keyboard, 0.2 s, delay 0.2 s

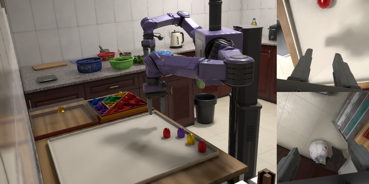R 50 302 1611, 0 100 0, -42 0 -91, 94. L 44 419 1019, 0 100 1, -99 0 -15, 42. Base. Camera 502, -2 31 95, 100 8 0

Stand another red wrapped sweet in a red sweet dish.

L> d9 f6 s23
